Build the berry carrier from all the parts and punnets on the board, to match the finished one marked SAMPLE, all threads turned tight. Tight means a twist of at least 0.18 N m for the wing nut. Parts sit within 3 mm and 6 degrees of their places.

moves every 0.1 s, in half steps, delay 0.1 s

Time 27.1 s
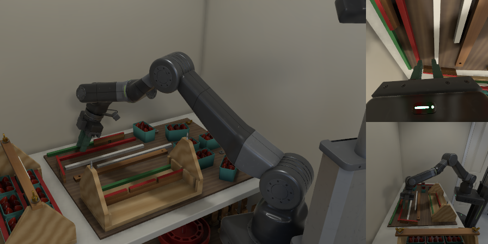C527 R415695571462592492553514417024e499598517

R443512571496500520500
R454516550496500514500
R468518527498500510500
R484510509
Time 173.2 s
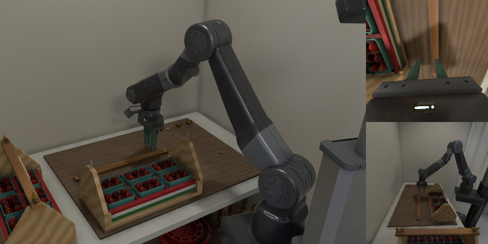C527 R480693574500600500444500583037e522575517

R495522510
R500506500
hold
hold
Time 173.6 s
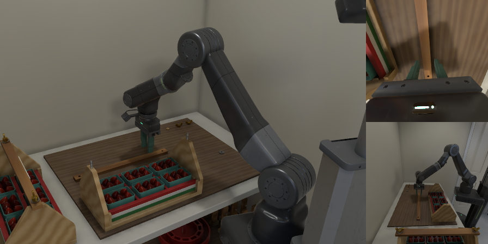C527 R478699578500600500444500583037e519580520

hold
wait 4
R501514499
R501530499
R501532499
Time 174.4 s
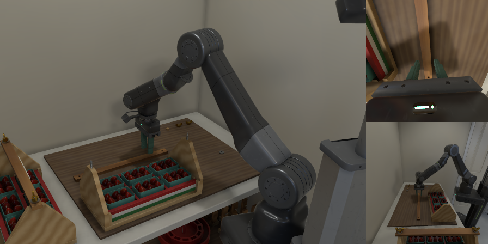C527 R478701578500600500444500583037e518580521

R501526499
R503522497
R503518497
R501510499
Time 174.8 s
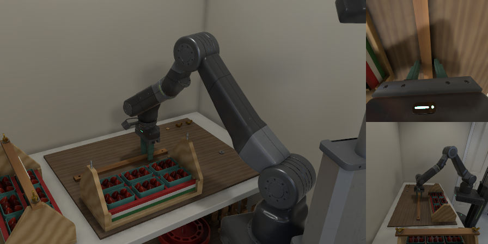C527 R478708578500600500444500583037e516584523

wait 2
R503496500500500500479
hold
R501498499
hold
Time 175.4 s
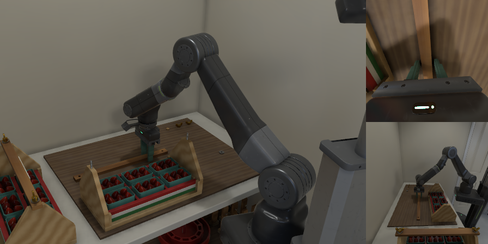C527 R478708578500600500444500583037e515585523

hold
hold
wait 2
R503474497
R505450493
